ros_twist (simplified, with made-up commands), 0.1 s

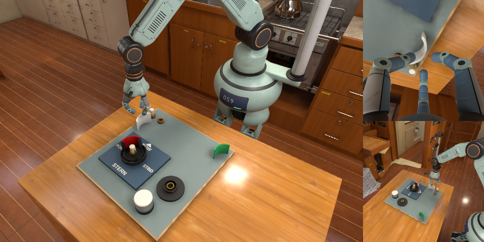R 473 -226 90, 0 0 -100, -12 -99 0, 34, tips 0 -25 147, 22 12 146, -22 13 146. Base. Camera 974 342 713, -59 -43 -68, -59 81 0

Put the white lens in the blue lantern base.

twist: {linear: {x: 0.005, y: 0.003, z: -0.080}, angular: {x: 0.00, y: 0.00, z: 0.00}}
gripper: {position: 0.029}
thumb: {thumb_x: 0.000, thumb_y: 0.048, thumb_z: 0.000}
index: {index_x: -0.034, index_y: -0.023, index_z: -0.001}
middle: {middle_x: 0.031, middle_y: -0.020, middle_z: 0.001}
cmd_vel: {linear: {x: 0.000, y: 0.000}, angular: {z: 0.00}}
